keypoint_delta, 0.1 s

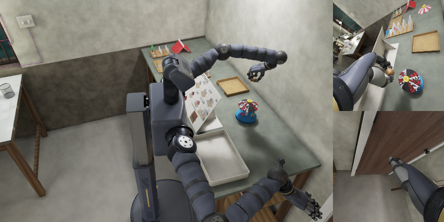R 498 1052 541, 0 100 0, 95 0 -31, 28, tips 56 104 74, 26 143 97, 4 151 106, -18 145 98, -40 123 85. L 514 953 1307, 0 100 1, 81 1 -58, 17, tips 14 -32 124, 23 -64 125, 6 -63 126, -10 -43 56, -22 -41 51. Base. Camera 1273, -2 68 74, 100 3 0

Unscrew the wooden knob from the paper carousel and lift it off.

R499500500496500501505500498t500500500i500500500m500504495l500499501 L500500500488500509512500492t502484495i499508497m500508497r500500500l500500500 B500500501
